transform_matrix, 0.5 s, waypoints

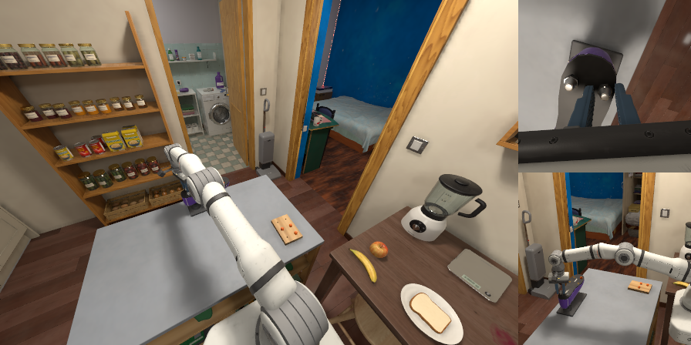R 799 150 153, 0 0 -100, 92 39 0, 25. Base. Camera 1 111 791, 71 -36 -61, -45 -89 0
matrix: -0.394 0.919 -0.003 0.799 0.919 0.394 0.001 0.150 0.002 -0.002 -1.000 0.153; gripper: 0.025
base: 0.000 0.000 0.000

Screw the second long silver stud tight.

matrix: -0.806 0.591 -0.005 0.799 0.591 0.806 -0.001 0.150 0.004 -0.004 -1.000 0.153; gripper: 0.000
